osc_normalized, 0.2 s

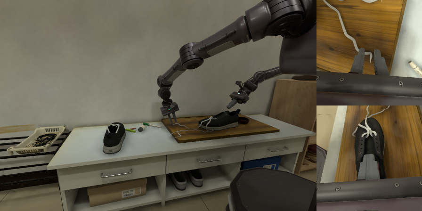R 491 -4 556, -6 76 -64, 100 7 0, 0. L 563 360 454, 8 -37 -93, 7 93 -36, 18. Base. Camera -331 704 808, 94 -25 -25, -25 -97 2

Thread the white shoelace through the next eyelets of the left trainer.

[0.000, 0.000, 0.000, 0.000, 0.000, 0.000, 0.99, 0.000, 0.000, 0.000, 0.000, 0.000, 0.000, 0.67, 0.000, 0.000, 0.000]
